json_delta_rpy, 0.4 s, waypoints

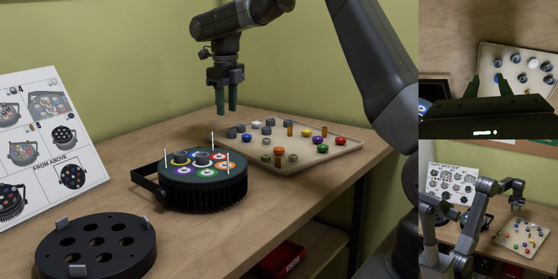R 657 -160 106, 0 0 -100, 0 -100 0, 40. Base. Camera -49 677 414, 64 -69 -34, -74 -67 -4

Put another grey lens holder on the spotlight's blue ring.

{"arm": {"position": {"x": 12.1, "y": -32.6, "z": -32.2}, "rotation": {"roll": -0.3, "pitch": -0.2, "yaw": 0.0}}, "base": {"forward": 0.0, "left": 0.2, "turn_left": 0.0}}
